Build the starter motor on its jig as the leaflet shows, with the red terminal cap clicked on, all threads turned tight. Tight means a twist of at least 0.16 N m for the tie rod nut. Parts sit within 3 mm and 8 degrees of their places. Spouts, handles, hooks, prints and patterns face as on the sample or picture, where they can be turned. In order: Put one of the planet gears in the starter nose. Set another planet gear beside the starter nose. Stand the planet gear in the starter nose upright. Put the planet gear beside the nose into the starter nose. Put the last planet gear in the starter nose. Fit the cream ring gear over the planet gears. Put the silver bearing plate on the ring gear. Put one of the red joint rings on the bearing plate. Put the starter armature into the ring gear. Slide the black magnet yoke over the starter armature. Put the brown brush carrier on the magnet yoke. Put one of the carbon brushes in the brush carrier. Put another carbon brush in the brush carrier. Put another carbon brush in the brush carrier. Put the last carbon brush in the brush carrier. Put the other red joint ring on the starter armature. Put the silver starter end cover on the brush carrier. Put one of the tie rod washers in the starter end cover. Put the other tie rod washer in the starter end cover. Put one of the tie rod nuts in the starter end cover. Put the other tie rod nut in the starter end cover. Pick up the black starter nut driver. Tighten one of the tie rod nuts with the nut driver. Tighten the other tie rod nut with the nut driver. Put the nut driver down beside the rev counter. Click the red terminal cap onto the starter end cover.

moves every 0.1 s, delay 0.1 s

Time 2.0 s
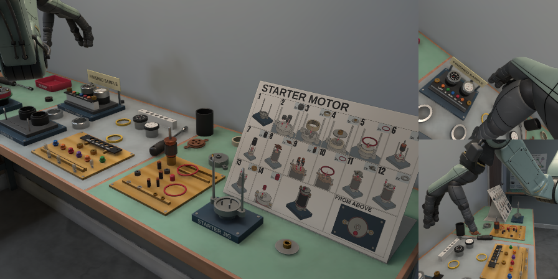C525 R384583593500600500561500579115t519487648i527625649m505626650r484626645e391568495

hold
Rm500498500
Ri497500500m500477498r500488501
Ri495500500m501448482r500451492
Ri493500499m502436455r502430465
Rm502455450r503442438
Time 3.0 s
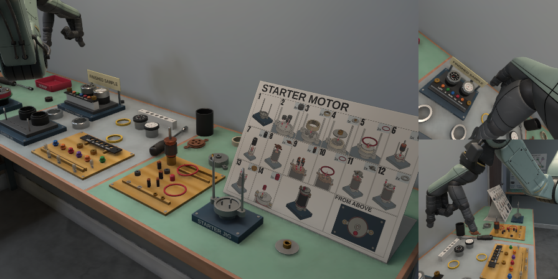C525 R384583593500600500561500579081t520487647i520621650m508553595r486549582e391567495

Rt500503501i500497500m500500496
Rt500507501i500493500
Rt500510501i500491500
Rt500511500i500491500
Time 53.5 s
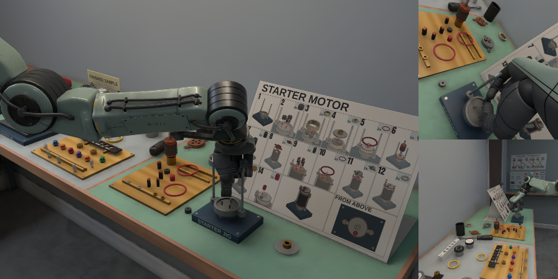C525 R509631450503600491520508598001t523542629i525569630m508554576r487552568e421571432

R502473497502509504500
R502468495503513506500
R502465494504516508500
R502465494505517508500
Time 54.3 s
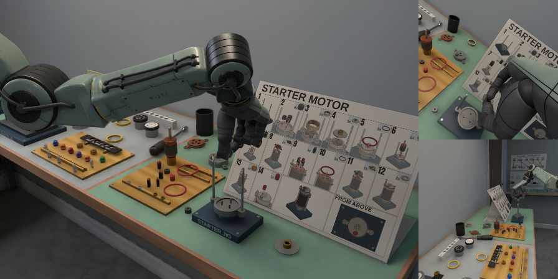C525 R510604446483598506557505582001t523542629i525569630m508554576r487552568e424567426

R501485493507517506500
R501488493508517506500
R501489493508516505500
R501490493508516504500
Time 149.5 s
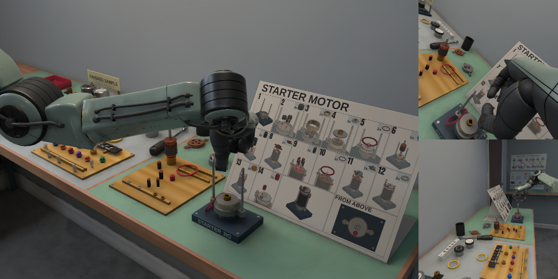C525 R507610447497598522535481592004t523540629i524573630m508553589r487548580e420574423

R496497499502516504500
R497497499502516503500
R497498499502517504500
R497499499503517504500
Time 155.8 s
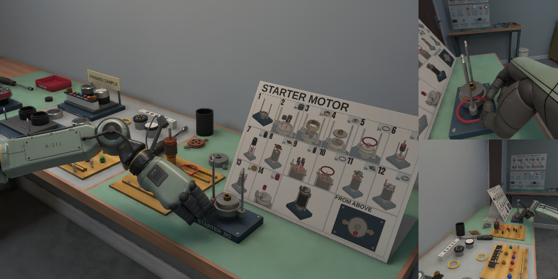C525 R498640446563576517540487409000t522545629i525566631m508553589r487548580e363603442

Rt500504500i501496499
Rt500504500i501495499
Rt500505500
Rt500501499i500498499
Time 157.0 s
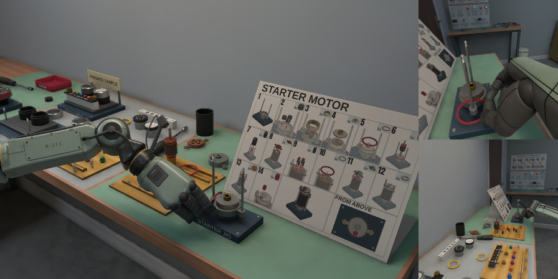C525 R498640446563576517540487409000t522548630i525563631m508552582r487548573e363603442

Rm500501497
R498499501499499501500r500501498
R497498501498499503500r499502499
R497498501498499503500
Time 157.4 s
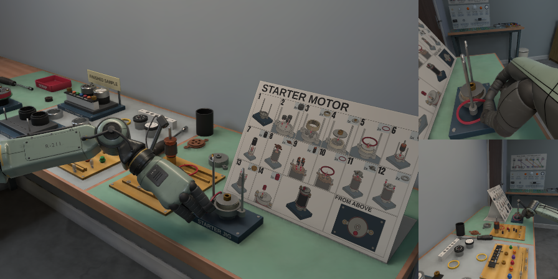C525 R498640447563576517540486410000t522548630i525563631m508553578r487549570e363603442

R498498502498499503500r500501499
R498498502497499503500
R498498501497499502500
R497498501498499502500
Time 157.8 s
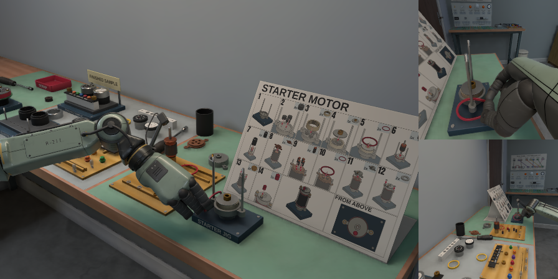C525 R496639447559580514542485411000t522548630i525563631m508553578r487551569e364603442

R497498501498499503500
R497498501498499503500
R498498501498499503500
R498498501497499503500
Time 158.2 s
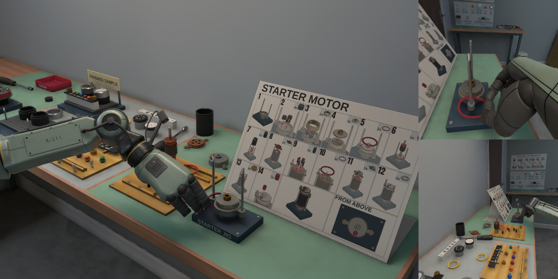C525 R495638448556582513544484412000t522548630i525563631m508553578r487551569e364603442

R498498502497499502500
R498498502498499502500
R498498502498499503500
R498498502497499503500
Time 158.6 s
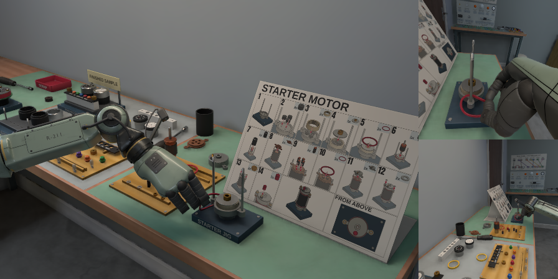C525 R494638448552585510546482413000t522548630i525563631m508553578r487551569e364603442

R499498503497499503500
R499498503497499503500
R499498502497499503500
R499498502497499503500
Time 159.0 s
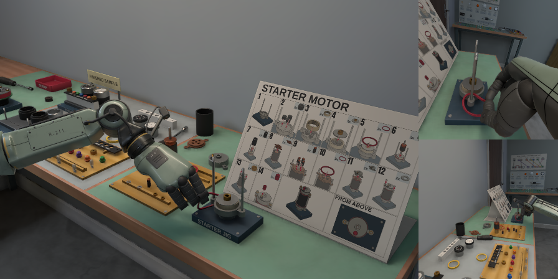C525 R493637449548588507549480415000t522548630i525563631m508553578r487551569e366603443

R500498502497498503500
R499498502497499503500
R499498502497499503500
R499498503497499503500
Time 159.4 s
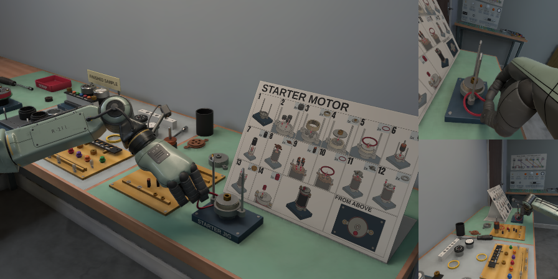C525 R492636450544590504551479417000t522548630i525563631m508553578r487551569e367603444

R499498503497499503500
R499498503497499502500
R499498502497499502500
R499498502497499503500
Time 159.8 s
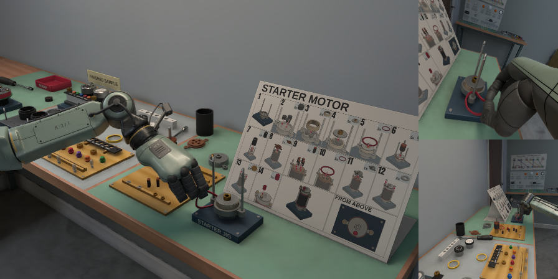C525 R492635451541591500553477419000t522548630i525563631m508553578r487551569e369602445

R499498502497499503500
R499498503497499503500
R499498503497499503500
R499498503497499502500
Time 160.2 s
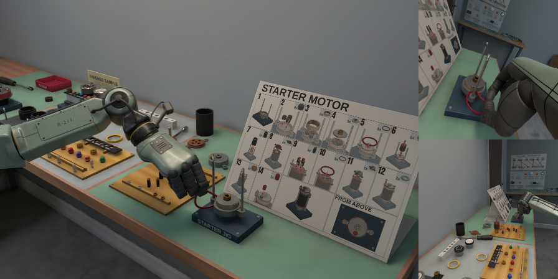C525 R491634452536593496556475421000t522548630i525563631m508553578r487551569e370602446

R499498502497499502500
R499498502497499502500
R500499502498499502500
R500500501499500501500
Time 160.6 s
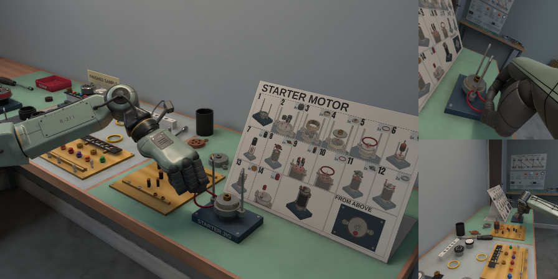C525 R491634453533594492558473423000t522548630i525563631m508553578r487551569e372602447

Ri501495497
hold
hold
hold
R500500501501503500500
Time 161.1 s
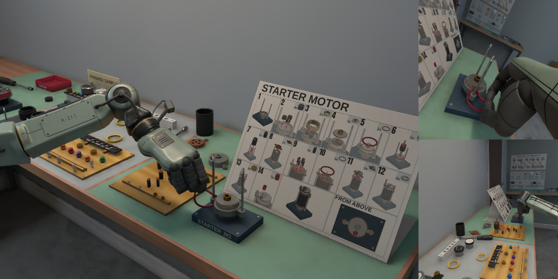C525 R491634453533594492558473423000t522548630i525563631m508553578r487551569e372602447

R500500503501506500500
R501499505502510500500
R502499506503513500500
R502499507503514500500
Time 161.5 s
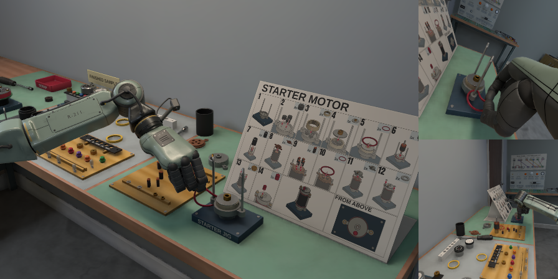C525 R491634455532594490546476414000t522549630i525563631m508553578r487551569e377600450

R501500507503514500500
R501500507503514500500
R501500506502514500500
R503499506502514500500
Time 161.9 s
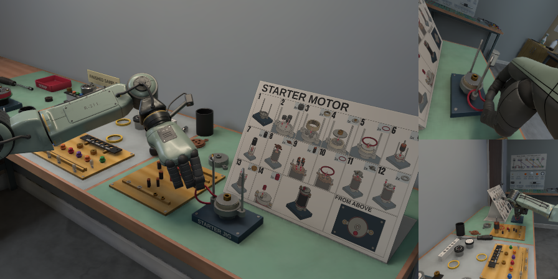C525 R491634457530594487526479406000t522549630i525563631m508553578r487551569e385596455

R505499506502515499500
R506499506502515499500
R506498506502514500500
R506497505502513500500
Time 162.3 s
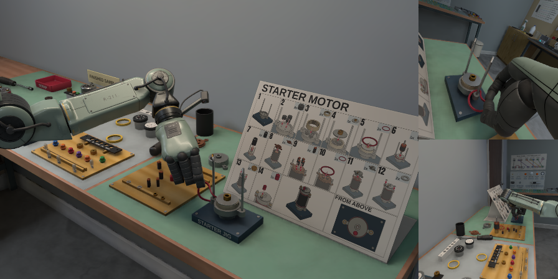C525 R493633460529594484507482402000t522549630i525563631m508553578r487551569e392592459

R505497504502511500500
R503495501501507500500
R502491499500504500500
R501490498
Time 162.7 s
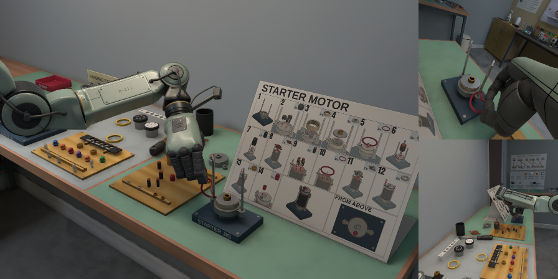C525 R495631461527595482493483402000t522549630i525563631m508553578r487551569e400587463

R501490498
R501491497
R501491498
R500495499
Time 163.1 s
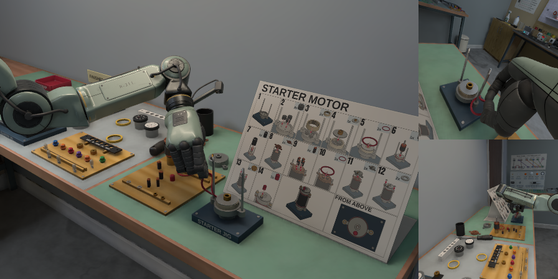C525 R495627460527595482492483402000t522549630i525563631m508553578r487551569e401586463

hold
R500500500
hold
hold
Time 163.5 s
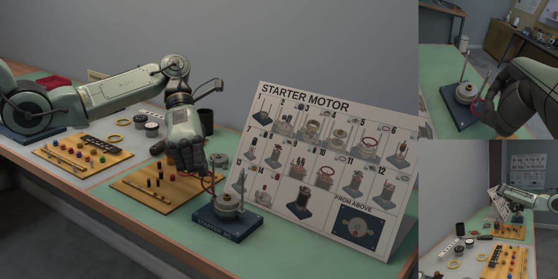C525 R495626460527595482492483402000t522549630i525563631m508553578r487551569e401586463

hold
hold
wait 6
R499496499500499499500
R499491498
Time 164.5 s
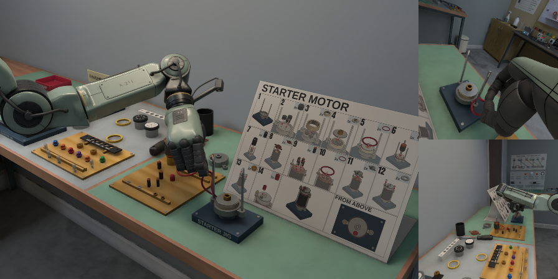C525 R495626460527595482492483402000t522549630i525563631m508553578r487551569e401586463

R499490498499499499500
R500490498499498498500
R500490498499498498500
R499489498499497499500
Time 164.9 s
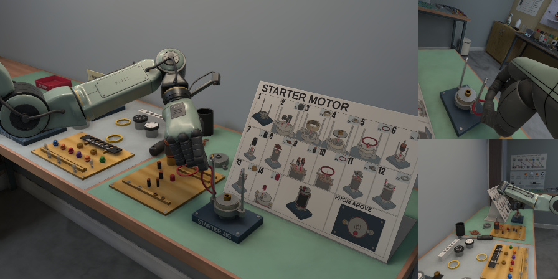C525 R495621459530594482494482402000t522549630i525563631m508553578r487551569e399588462

R499488498498496499500
R499486497497495499500
R499486497497494500500
R499486497498494500500
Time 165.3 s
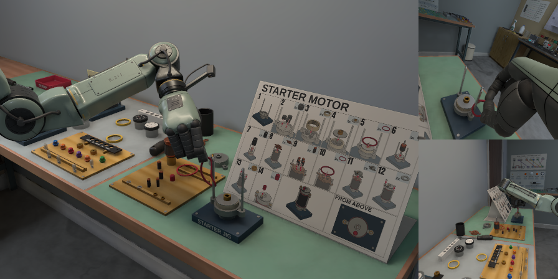C525 R495615458532593481502479402000t522549630i525563631m508553578r487551569e397589461

R499486496498494500500
R499486496497493500500
R499487497497493499500
R500487497498494499500
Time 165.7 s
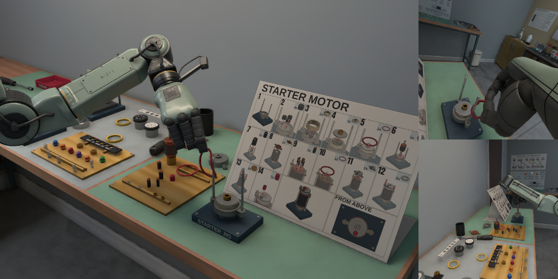C525 R495610456534592481511476403000t522549630i525563631m508553578r487551569e395591460

R500487497498495500500
R500487497497495501500
R501488498497494501500
R501489499498494502500
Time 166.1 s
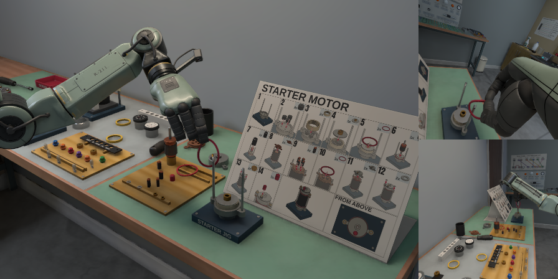C525 R495603455535592480520472406000t522549630i525563631m508553578r487551569e392592459

R501489499498495502500
R501488499498495501500
R501489498497495501500
R501489498497495502500
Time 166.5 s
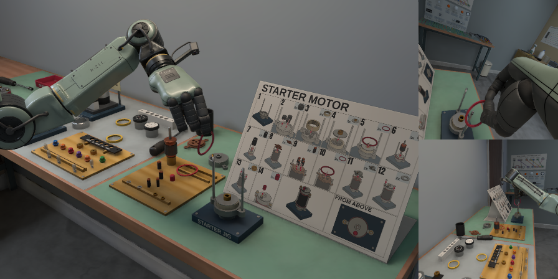C525 R495599454534592480527470409000t522549630i525563631m508553578r487551569e393592459

R501489499498495502500
R501489499498495501500
R501490498498495501500
R501491498498496501500
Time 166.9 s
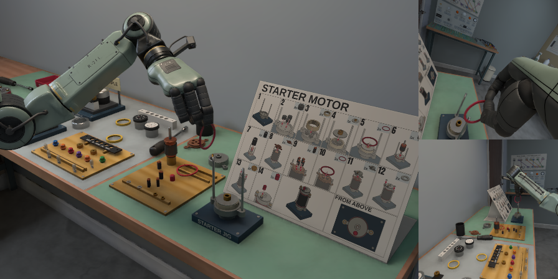C525 R496594454534592480535468412000t522549630i525563631m508553578r487551569e393592458

hold
hold
R500500500
hold
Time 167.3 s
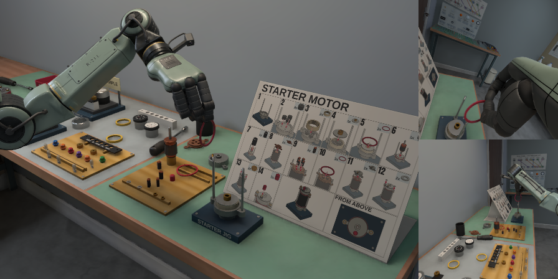C525 R496592453533592479538467414000t522549630i525563631m508553578r487551569e393592458

hold
hold
hold
hold
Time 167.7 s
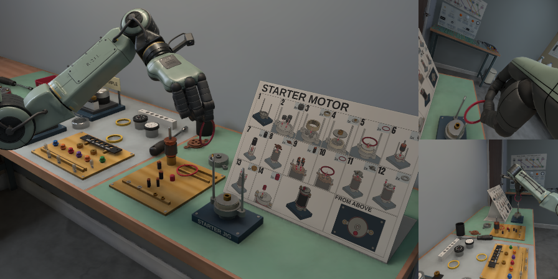C525 R496592453534592479538467413000t522549630i525563631m508553578r487551569e393592458

hold
hold
hold
R501500499500497501500
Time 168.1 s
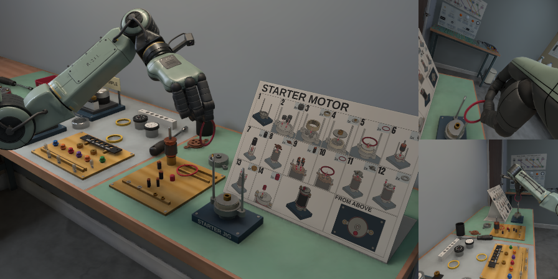C525 R496592453534592479538467413000t522549630i525563631m508553578r487551569e393592458

R502500498499493502500
R502500497499489502500
R503500497499486502500
R504500496499484502500
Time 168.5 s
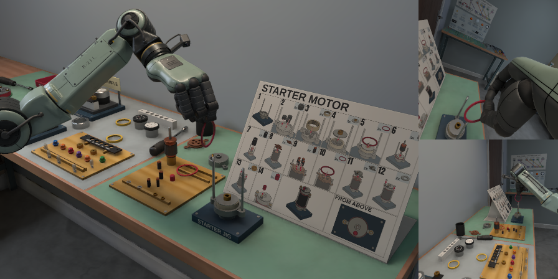C525 R497592453533593482549467419000t522549630i525563631m508553578r487551569e391593456

R505500495499484502500
R505500495498483502500
R505500495498483503500
R505500496498483503500
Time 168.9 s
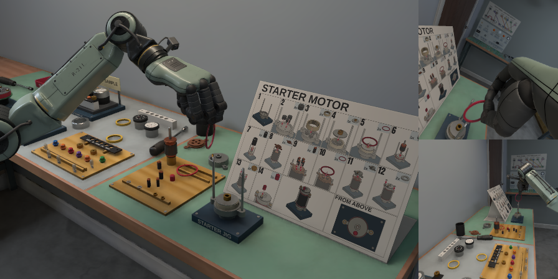C525 R499593451533594488569468435000t522549630i525563631m508553578r487551569e388596452

R505500496498483502500
R504501496498483501500
R504501495498484501500
R505500495497484502500
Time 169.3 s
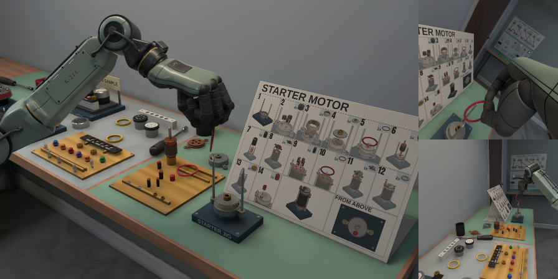C525 R501593450532595493584468456000t522549630i525563631m508553578r487551569e386597447

R505500496497483502500
R505501497498482501500
R504502497499482501500
R503503497499483501500
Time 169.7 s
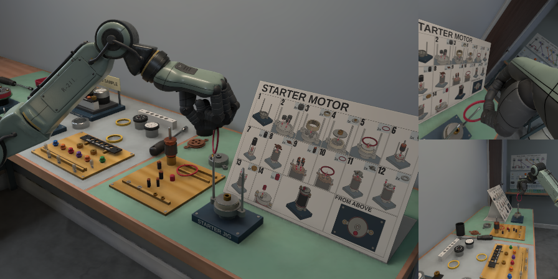C525 R503593448531595497593469481000t522549630i525563631m508553578r487551569e386597443

R504504497500483501500
R504504498500482502500
R504503498500482502500
R504503498500482501500
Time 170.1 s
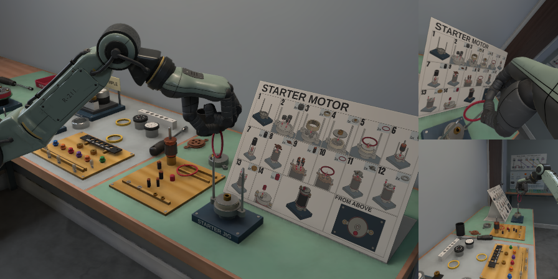C525 R505595448528596504596472508000t522549630i525563631m508553578r487551569e388597438

R504504498499482501500
R504504498499482501500
R504503498499482501500
R504504498499482501500
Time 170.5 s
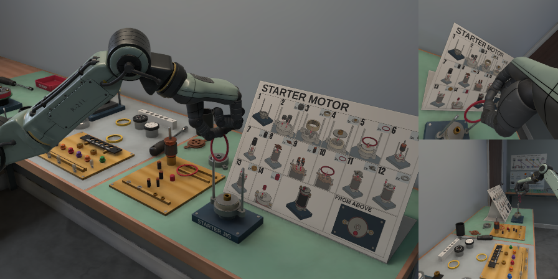C525 R506597447524596510590474534000t522549629i525563631m508553578r487551569e393594434

R504504498499482501500
R504504499499482502500
R503504499499482502500
R503505500499482502500
